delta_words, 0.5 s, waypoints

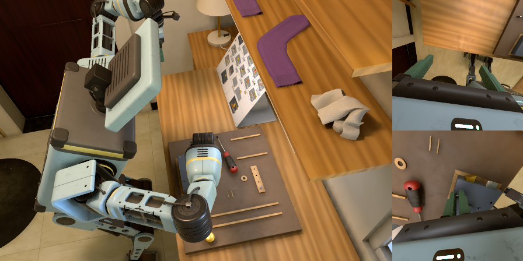R -36 1079 648, 0 100 0, -76 0 -65, 8. L -208 828 1111, 0 100 0, 13 0 -99, 110. Base. Camera 1152, -6 78 63, 100 7 0

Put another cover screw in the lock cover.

R up 4 near 1 open 15 L right 0
